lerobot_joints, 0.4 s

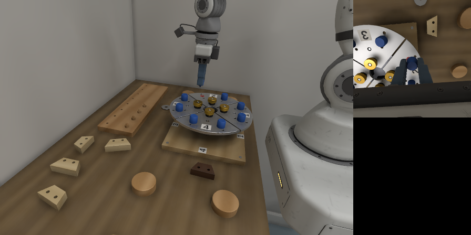R joints 30 14 129 0 37 -29, 395 -192 148, 0 0 -100, -1 -100 0, 20. Torso joints 554. Base. Camera 334 476 388, 17 -84 -51, -97 -23 6
{"j1.pos": 29.8, "j2.pos": 13.7, "j3.pos": 129.1, "j4.pos": -0.1, "j5.pos": 37.1, "j6.pos": -29.2, "grip.pos": 18, "t1.pos": 553.5, "forward.pos": 0.0, "left.pos": 0.0, "turn_left.pos": 0.0}

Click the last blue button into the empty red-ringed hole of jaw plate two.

{"j1.pos": 29.6, "j2.pos": 14.8, "j3.pos": 132.4, "j4.pos": 0.0, "j5.pos": 32.9, "j6.pos": -29.0, "grip.pos": 0, "t1.pos": 553.5, "forward.pos": 0.1, "left.pos": 0.0, "turn_left.pos": 0.0}
